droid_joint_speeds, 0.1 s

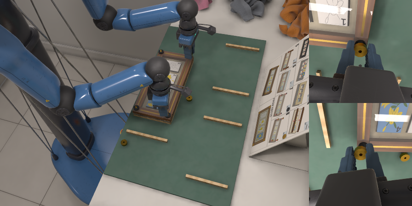R joints -28 9 100 0 -108 -165, 438 -28 93, 0 0 -100, -21 98 0, 21. L joints 9 3 103 0 -106 167, 446 273 73, 0 0 -100, 7 100 0, 23. Torso joints 741. Base. Camera 725 -620 1074, -27 51 -82, 94 33 -11

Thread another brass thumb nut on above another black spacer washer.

[-0.04, 0.02, -0.03, -0.03, -0.01, -0.03, 1.00, 0.00, 0.00, 0.00, 0.00, 0.00, 0.00, 1.00, 0.000, 0.000, 0.000, 0.00]
